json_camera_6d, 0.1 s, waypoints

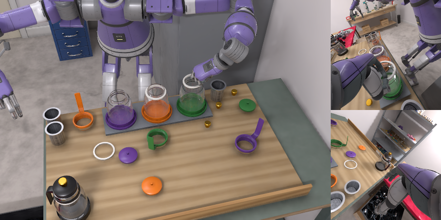R -520 -16 1195, 1 67 74, 55 61 -57, 85, tips 16 -3 124, 24 97 126, 6 97 125, -10 40 66. L 146 -121 1400, 4 40 92, 97 -23 6, 0, tips 17 -36 106, 19 -52 108, 7 -44 64, -10 -42 57. Base. Camera 1125, 0 -67 -74
{"right": {"position": [-0.520, -0.016, 1.195], "rotation": [0.836, -0.411, 0.363, 0.548, 0.614, -0.567], "gripper": 0.085, "thumb": [0.016, -0.003, 0.124], "index": [0.024, 0.097, 0.126], "middle": [0.006, 0.097, 0.125], "ring": [-0.010, 0.040, 0.066]}, "left": {"position": [0.146, -0.121, 1.400], "rotation": [-0.231, -0.889, 0.395, 0.972, -0.226, 0.059], "gripper": 0.000, "thumb": [0.017, -0.036, 0.106], "index": [0.019, -0.052, 0.108], "middle": [0.007, -0.044, 0.064], "ring": [-0.010, -0.042, 0.057]}, "base": [0.000, 0.000, 0.000]}

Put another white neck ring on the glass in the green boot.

{"right": {"position": [-0.520, -0.015, 1.195], "rotation": [0.829, -0.419, 0.371, 0.560, 0.608, -0.563], "gripper": 0.086, "thumb": [0.016, -0.004, 0.124], "index": [0.024, 0.097, 0.126], "middle": [0.006, 0.097, 0.125], "ring": [-0.010, 0.041, 0.064]}, "left": {"position": [0.146, -0.118, 1.402], "rotation": [-0.228, -0.907, 0.354, 0.973, -0.223, 0.055], "gripper": 0.000, "thumb": [0.018, -0.040, 0.105], "index": [0.020, -0.049, 0.106], "middle": [0.007, -0.044, 0.064], "ring": [-0.010, -0.041, 0.058]}, "base": [0.000, 0.000, 0.000]}
